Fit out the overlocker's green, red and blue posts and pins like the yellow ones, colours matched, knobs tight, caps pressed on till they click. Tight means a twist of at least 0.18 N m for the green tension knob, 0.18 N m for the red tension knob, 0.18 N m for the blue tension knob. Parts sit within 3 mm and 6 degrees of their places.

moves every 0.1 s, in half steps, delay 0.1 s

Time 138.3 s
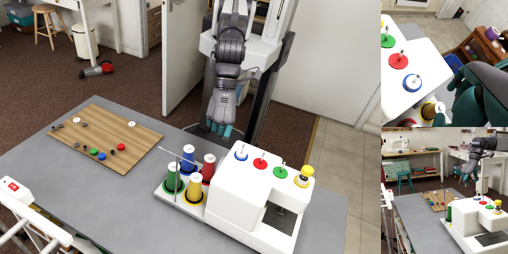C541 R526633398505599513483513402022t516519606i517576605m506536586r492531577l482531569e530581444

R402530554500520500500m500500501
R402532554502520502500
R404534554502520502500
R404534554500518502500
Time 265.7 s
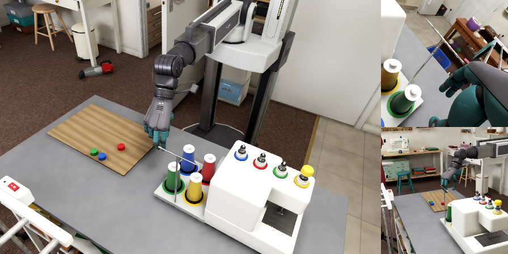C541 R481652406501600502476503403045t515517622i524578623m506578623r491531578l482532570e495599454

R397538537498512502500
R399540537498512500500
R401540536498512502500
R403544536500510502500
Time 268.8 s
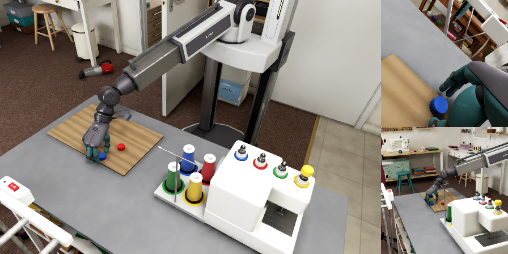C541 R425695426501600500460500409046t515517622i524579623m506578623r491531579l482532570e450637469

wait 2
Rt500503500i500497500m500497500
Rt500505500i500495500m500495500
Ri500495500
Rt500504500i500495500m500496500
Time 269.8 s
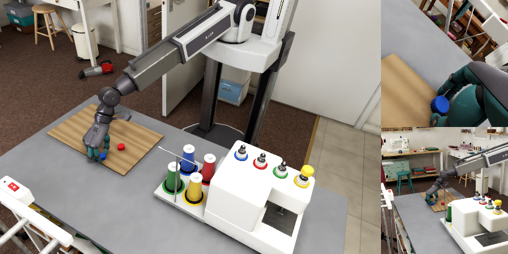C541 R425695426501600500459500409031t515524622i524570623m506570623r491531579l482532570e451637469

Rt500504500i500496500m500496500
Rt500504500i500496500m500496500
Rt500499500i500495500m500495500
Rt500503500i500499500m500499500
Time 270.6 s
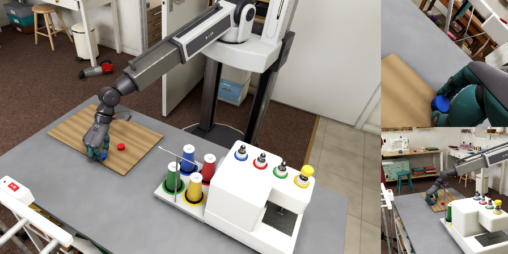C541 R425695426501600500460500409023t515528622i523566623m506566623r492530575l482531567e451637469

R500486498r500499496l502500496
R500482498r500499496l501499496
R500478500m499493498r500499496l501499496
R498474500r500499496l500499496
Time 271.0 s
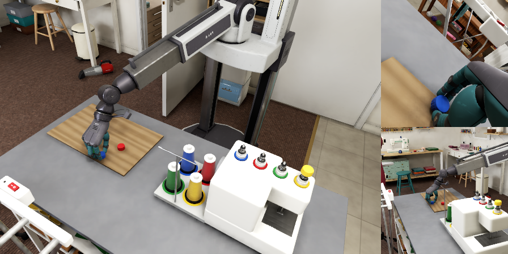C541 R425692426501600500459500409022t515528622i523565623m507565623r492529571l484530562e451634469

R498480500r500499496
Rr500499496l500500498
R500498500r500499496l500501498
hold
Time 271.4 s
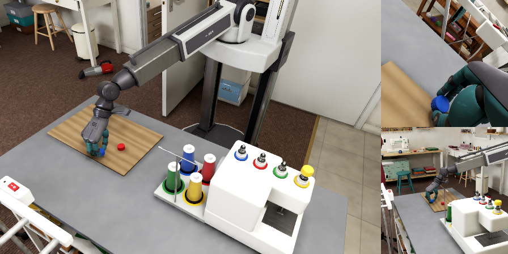C541 R425689426501600500459500409022t515528622i523565623m506565623r492528567l483530558e451632469

hold
R516482489500492500500r500501498
R537462479500482500500
R556446472500474500500
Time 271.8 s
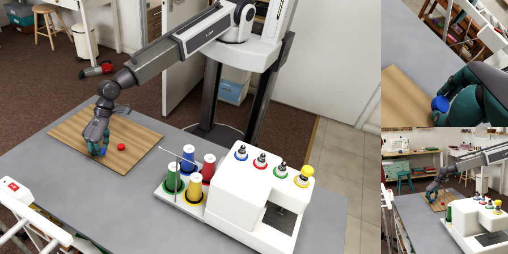C541 R428686425500600500463500407022t515528622i523565623m506565623r492528566l483531557e451631468

R569438467500470500500r500501498l501500500
R579436467500468500500
R586436468500466500500
R586438470500466498500
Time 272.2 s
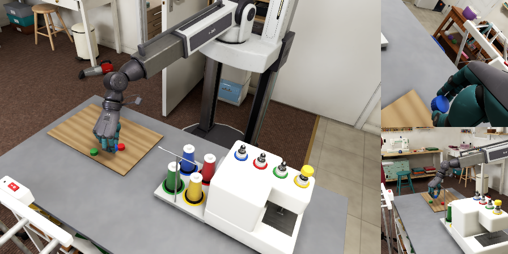C541 R443674419500600500484500401022t515528622i523565623m506565623r492529565l483531557e459620464

R588442470500466498500
R588444472500466498500
R591444473500466498500
R591446475500466498500
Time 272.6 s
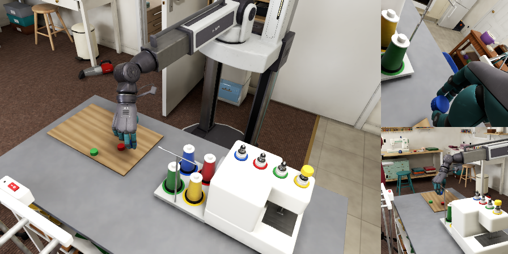C541 R464660412500600500512500401022t515528622i523565623m506565623r492529565l483531556e473607458

R593446475500466498500
R593448477500466498500
R593448477500466498500
R593448477500466498500
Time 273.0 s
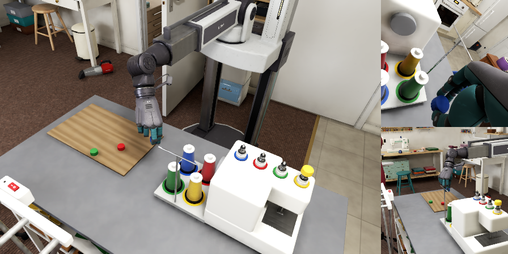C541 R482650408500600500533500406022t515528622i523565623m506565623r492529565l483531556e481599454

R593448475500466498500
R591452475500466498500
R589454476500468498500
R589456476500470500500
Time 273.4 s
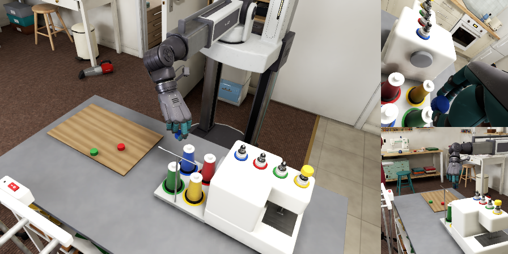C541 R504638402500600500558500418022t515528622i523565623m506565623r492529565l483531556e496588445

R587460474500470500500
R585464475500470498500
R584468473502470498500
R582474473502472498500
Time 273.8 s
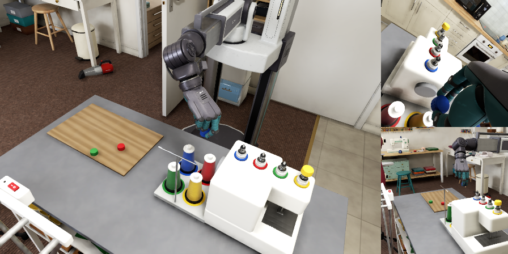C541 R520631397499600500572500431022t515528622i523565623m506565623r492529565l483531556e505583439

R578480472500474498500
R576488470500474498500
R572496469500474498500
R557506469500478498500
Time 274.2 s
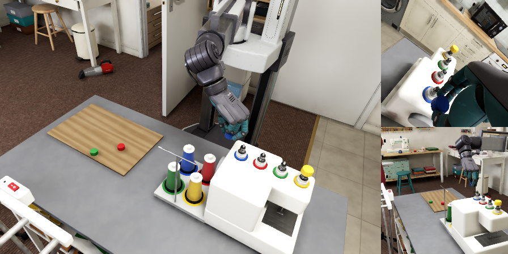C541 R537627391500600500584500446022t515528622i523565623m506565623r492529565l483531556e517579428

R542510476500484498500
R522508486
hold
R498500500
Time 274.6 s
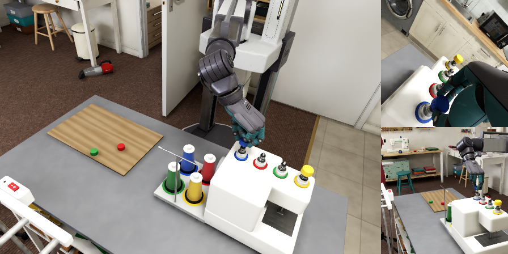C541 R545629387500600500589500455022t515528622i523565623m506565623r492529565l483531556e524581420

hold
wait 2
R496498501500498500500
hold
hold
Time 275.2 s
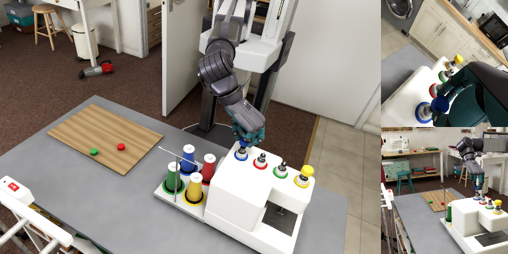C541 R545629387500600500590500455022t515528622i523565623m506565623r492529565l483531556e524581420

hold
R498502500
R498504500
R498508500
R498510500
R498510500
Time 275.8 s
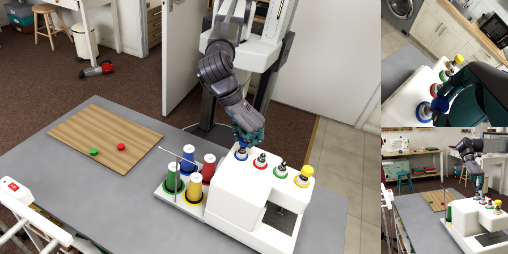C541 R545630387500600500589500455022t515528622i523565623m506565623r492529565l483531556e524582420

R498510500500506500500
R498506498500526500500
R498502498500552500500
R498502498500578500500
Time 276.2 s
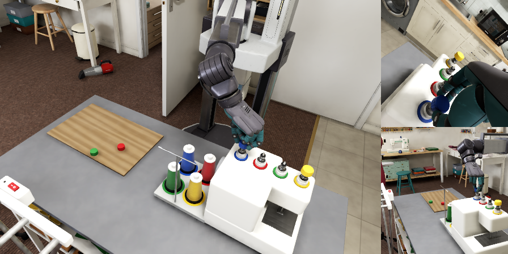C541 R545632387500600500583500444022t515528622i524565623m506565623r492529565l483531556e526583425

R496502499500596500500
R496502499500604500500
R496502499498608500500
R496502499498608500500
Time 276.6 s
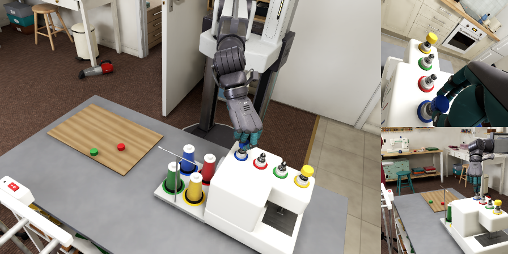C541 R545632387500600501529501404022t515528622i524565623m506565623r492529565l483531556e539583437

R496502499498608500500
R496502499500606500500
R496502499500606500500
R496502499500608502500
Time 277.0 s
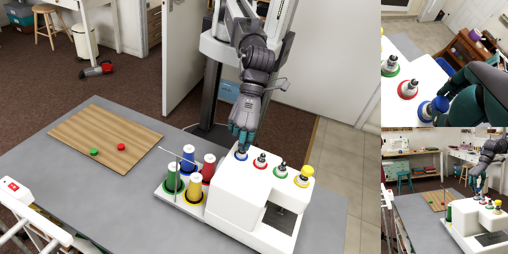C541 R545632387501600501453501412022t515527622i524565623m506564623r492529565l483531556e556583437

R496502499500608502500
R496502499500608502500
R496502499502608500500
R496502501502608500500
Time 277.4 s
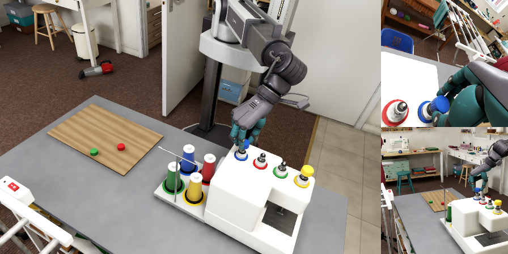C541 R545632387501600499405500470022t515527622i524564623m506564623r492529565l483531556e568583422

R496502501502604500500
R496502501502590500500
R496502501502570500500
R496502501504540499500
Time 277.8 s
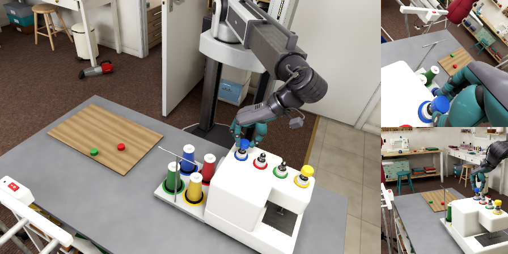C541 R545632387500600498407501537022t514527622i523564623m506564623r492529565l483531556e569582404

R496502501504516499500
R496502501502504500500
hold
Rt502510498i499496499m500495498
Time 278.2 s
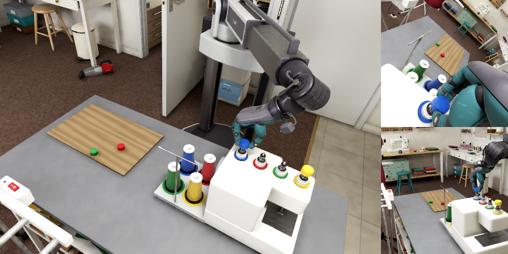C541 R545632387500600500412500548022t514527622i523564623m506564623r492529565l483531556e569582402

Rt501503500i500499500m500498500
R496502501500494500500t500499500i500501500m500501500r500500501
R496504501500472500500r500500501
R498504498500446500500i500501500m500502500r500500499
R498500500500420500500t500500499i500501500r500500499
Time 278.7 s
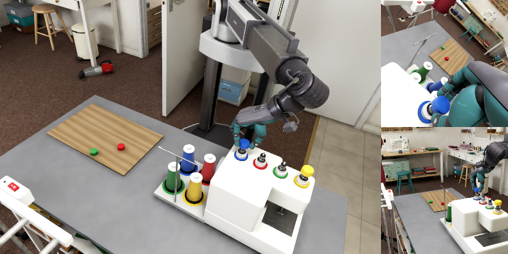C541 R545632387501600500405501530026t514525622i524565623m506565623r492529565l484531557e570583407

R498498500498402500500t500498500i500503500m500503500
R498498500498394502500t500496500i500506500m500507500r500500503l500500502
R498498500498392502500m500506500r499501505l499500505
R498498500498390500500t501499500i500504500r499501505l499501510
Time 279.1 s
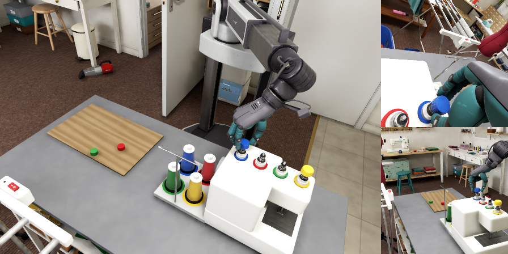C541 R545632387500600501409500458034t514522622i524571623m506572623r492529568l483531559e566583426

R498498500498390500500l499500506
R498498500498392500500r500501503
R498498500498392498500r500501503l500501502
R496498501498392498500l500501502
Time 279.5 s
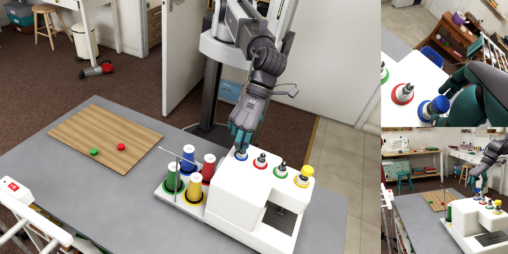C541 R545632387500600501457501410035t515522622i524572623m506573623r492530572l482531564e556583437

R496498499498392498500r500501503l500501502
R498498498498392498500r499501503l500501502
R498500498498392498500r499500503l500501505
R496500499500390498500
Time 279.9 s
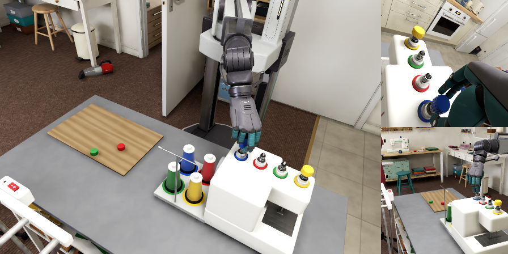C541 R545632387499600500543500410035t515522622i524572623m506573623r491531577l482532568e534583435

R496498499500394498500r500500501
R498498498500408498500
R498498500502428498500
R498498500502458498500
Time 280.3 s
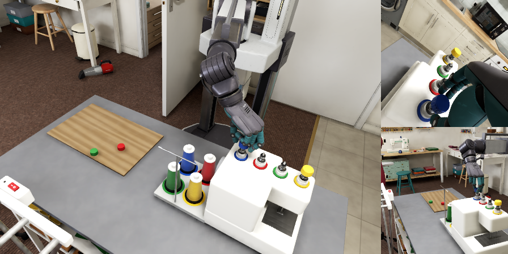C541 R545632387499600499587500450035t515522622i524572623m506573623r491531578l481533570e525583424

hold
hold
hold
R498500500t500503500i500497500m500496500
Rt500505500i500496500m500495500
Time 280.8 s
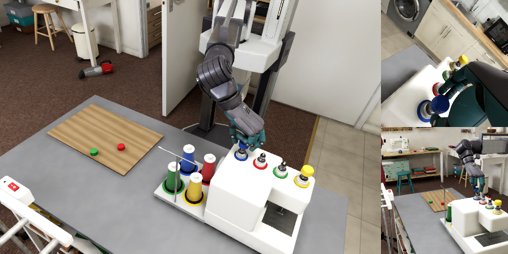C541 R545632387500600499592499461035t515522622i524572623m506573623r491531578l481533570e523583419

Ri500496500m500495500
Rt500504500i500496500m500495500
Rt500504500i500496500m500495500
Rt500499500i500496500m500495500
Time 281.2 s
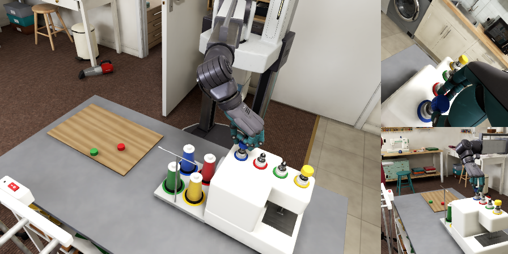C541 R545632387500600500592500461026t515526622i524568623m506567623r491531578l481533570e523583419

Rt500501500i500499500m500499500
Rt501507498i500498499m500497498r500500498l501500499
Rt501512497i499496499m500496498r500499496l501499496
Rt501513496i499495499m500494498l502499496
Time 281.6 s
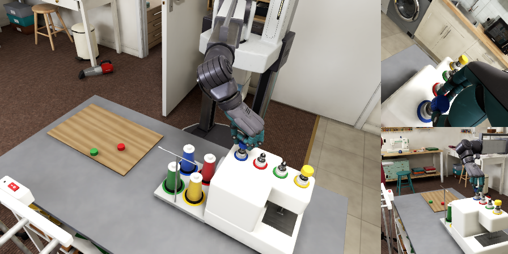C541 R545632387500600500592500461023t515527622i524566623m506565623r491531578l482532570e523583419

R498500500500514500500m500494498r500499496l502499496
R498498500500538500500i499494499m500493498r500499496l502500496
R498498500500566500500r500499496l501499496
R498500500500590500500r500499496l501499496
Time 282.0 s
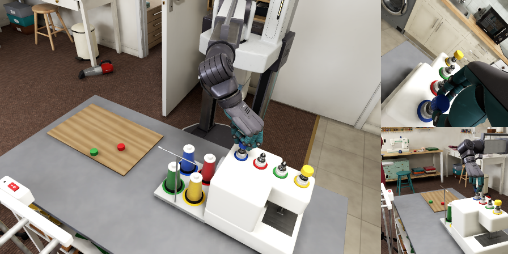C541 R545632387500600500579500439022t515528622i523566623m506564623r491530573l483531563e526583425

R498498500500604498500t502512497r500499496l500499496
R498498500500608498500r500499496
R498498500500610500500r500499496l500500498
R498498500498608500500r500500496l501501498
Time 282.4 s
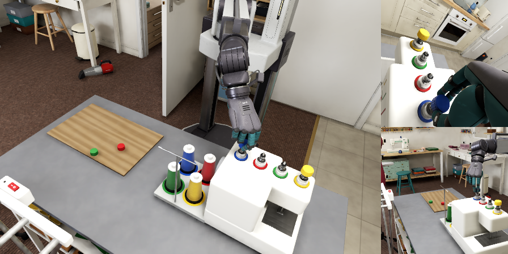C541 R545632387501600501514501401022t515528622i523566623m506564623r492529569l483530559e540583438

R498498498498608500500r500500496
R498500498500608500500
R498500498500610502500r500500496
R498500498500610502500
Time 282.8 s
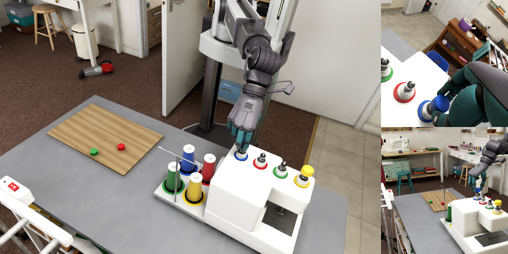C541 R545632387502600500448501415022t515528622i523565623m506564623r492529566l484531557e553583438

R498500498502610502500
R498500498502610500500
R496500499502610500500
R496500499502610500500
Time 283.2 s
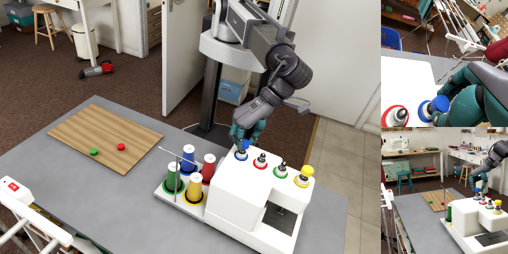C541 R545632387501600499403501477022t515528622i523565623m506564623r492529565l484531556e567583425

R496500499504600499500
R496500499504584499500
R496500499504556501500
R496500499502526500500
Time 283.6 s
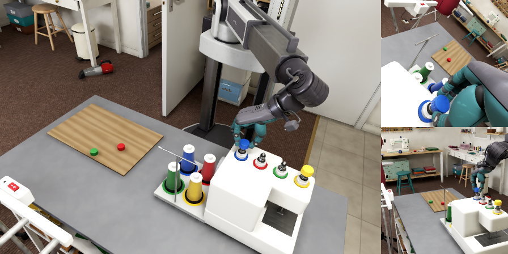C541 R545632387500600499409501542022t514527622i523565623m506564623r492529565l484531556e569583406

R496500499502508500500
hold
hold
Rt502507498i500498499m500497499r500500499l500500501
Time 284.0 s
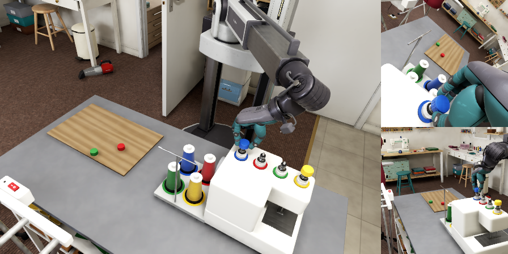C541 R545632387500600500412500548022t514527622i523565623m506564623r492529565l484531556e569583402

R496500499500494500500t500499500i500499500m500499500r500501500l499500500
R496500499500472500500i500501500m500501500r499500500l501500500
R496500499500446500500r500500499l501500500
R496500499500418500500t500500499i500502500m500501500r500499500
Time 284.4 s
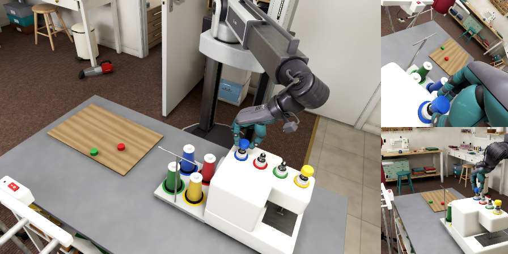C541 R545632387500600499405500530025t514525622i523566623m506565623r492529565l484531556e570583407

R498500500500400500500t500499500i500502500m500502500
R500500500500394500500t500496500i500505500m500506500l500500501
R498498500500392500500t500495500i500505500m500507500r500500503l499500506
R498498500498390500500t501497500i500504500r499503507l500499507
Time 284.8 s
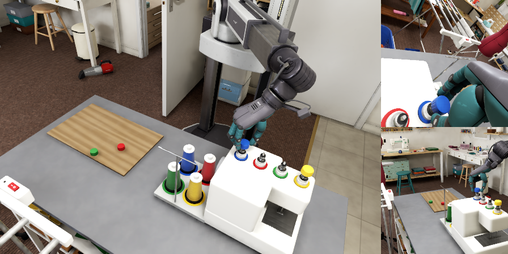C541 R545632387501600501406501467031t514523622i523569623m506569623r492528566l483531556e568583422

R498498500498390500500t501500500r500502507l499501507
R498500500498392500500t501502500i500501500r500502505l500500504
R498500500498392500500r500500505l500500505
R498498500498392498500r500501504l500501506
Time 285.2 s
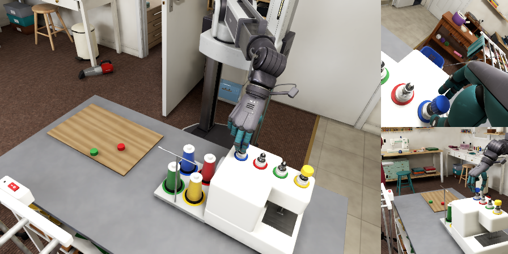C541 R545633387499600501467501406035t515522622i523572623m506573623r492530575l483531565e551584439

R496498501498392498500l500502506
R496498499498392498500l500501503
R498500498500392498500r500500501l500501502
R498500498500392498500
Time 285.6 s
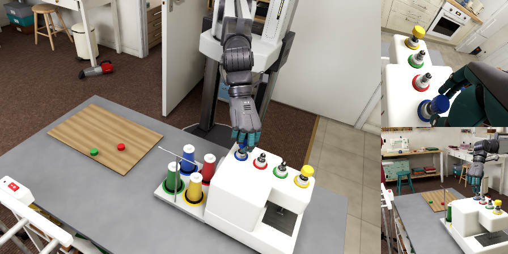C541 R545632387499600500543501410035t515522622i523572623m506573623r492531578l482532570e534583435

R498498500500394498500
R498498500500408498500
R498498500502426498500
R498500500502458498500
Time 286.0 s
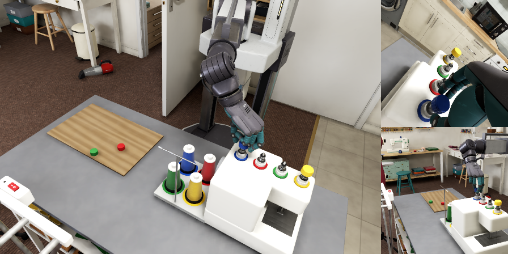C541 R545632387499600499587500450035t515522622i523572623m506573623r492531579l482533570e526583424

R498500500502484498500
R498498500
hold
Rt500502500i500499500m500497500
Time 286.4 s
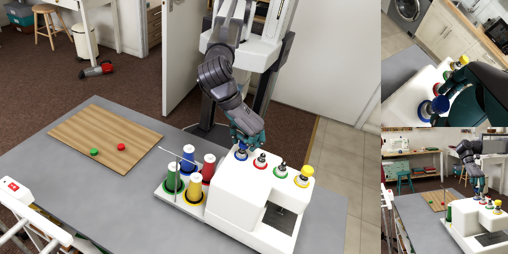C541 R545632387500600499592500462035t515522622i523572623m506573623r492531579l482533570e523583419

Rt500506500i500496500m500494500
Rm500494500
Rt500505500i500496500m500494500
Rt500500499i500496500m500494500
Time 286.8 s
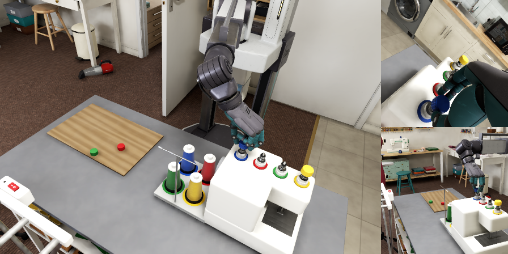C541 R545632387500600499592500462025t515527622i523568623m506566623r492531579l482533570e523583419

Ri500496500m500496499
Ri500496500m500499499
Rt500502500i500499500m500497499
R496500501t500508499i500498500m500495499r500500498l500500499
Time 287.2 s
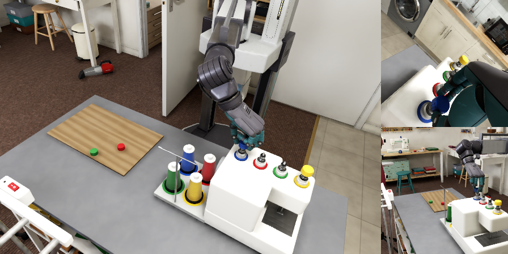C541 R546632387500600499592500462025t515526622i524566623m506565623r492531579l482533570e523583419

Rt501510498i500497499m500493498r500499496l501499496
R496500501500504500500
R498500500500526500500t501509498i499495499m500492498r500499496l501499496
R498500500500554500500r500499496l501499496
R498500500500580500500t501510497i499494499m500492497r500499496
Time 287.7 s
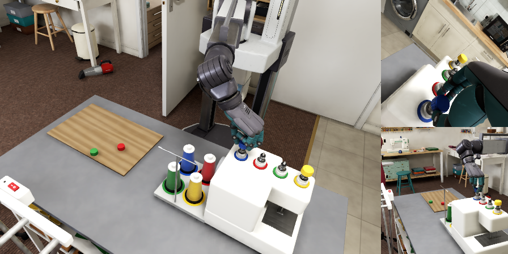C541 R545632387500600500589500455022t515528622i524566623m506564624r492530575l483531566e524583421

R496500501500598500500t501512497m500491497r500499496l501500496
R496500501500608498500t501513496i499494498m499491496r500499496l501500496
R498500500500610498500r500499496l501500496
R498500500498608500500r500499496l500500497
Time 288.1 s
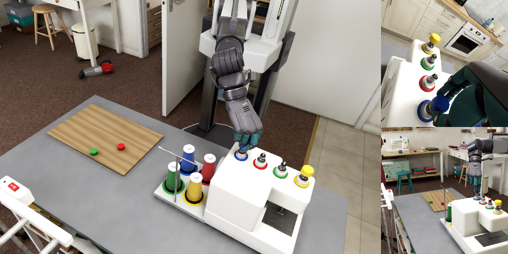C541 R545632387501600501533501406021t515528622i524565623m506564624r492529570l484531560e538584437

R498498500498608500500r500499496l500500498
R498498500500608500500
R498498498500610500500i499493499r500500497l500500499
R498498498500610502500
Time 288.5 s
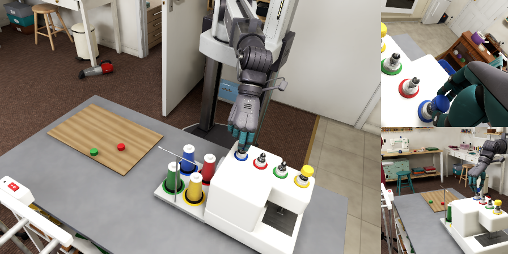C541 R545632387501600501456501410021t515528622i524565622m506563623r492528566l483531557e555583437

R498500498500610502500
R498500498500610502500
R496500499500610500500i499494499m500492498r500501498
R496500499502610500500
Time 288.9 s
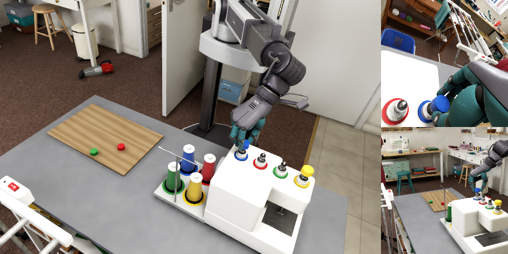C541 R545632387501600499405500468021t514527622i524564623m506563623r492528565l483531557e568583422

R496500499502606500500
R498500498502592500500
R498500498504572499500t504514496i499496499m500493497
R496500499504542499500
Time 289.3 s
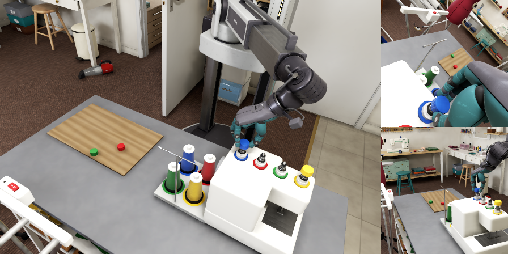C541 R545632387500600499407501537021t514527622i523564623m506563624r492529564l483531557e569583404

hold
hold
hold
Rt502507499i500498500m500497499
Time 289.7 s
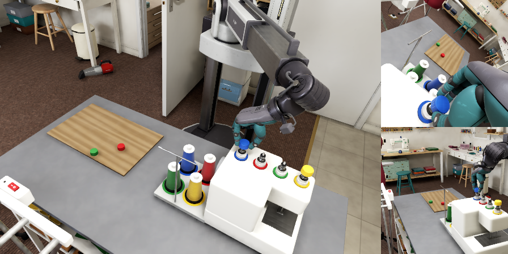C541 R545632387500600500412500548022t515527622i523564623m506562623r492529564l483531557e569583402

R498500498500494500500t499500500i500501500m500501500r500499500
R498500498500472500500t500499500r500499500
R498500498500446500500m500501500r500500499
R498500498500420500500t500499500i500501500r500501500
